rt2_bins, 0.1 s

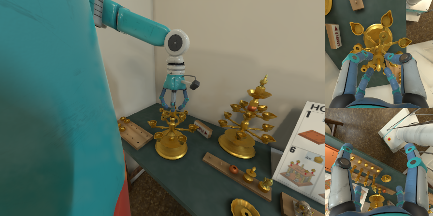R 276 -150 251, 0 0 -100, -8 100 0, 126, tips 0 -73 123, 72 0 123, 0 72 123, -72 0 123. L 349 388 225, -2 0 -100, -63 -78 1, 37, tips 0 25 123, 25 0 123, 0 -25 123, -25 0 123. Base. Head 60 28. Camera 121 79 422, 44 76 -47, 87 -50 0

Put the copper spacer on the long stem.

0 128 128 128 128 128 128 0 128 128 128 128 128 128 128 128 128 128 128 128 128 126 141 128 128 128 177 128 128 128 128 128 128 128 128 128 128 128 128 128 128 128 128 128
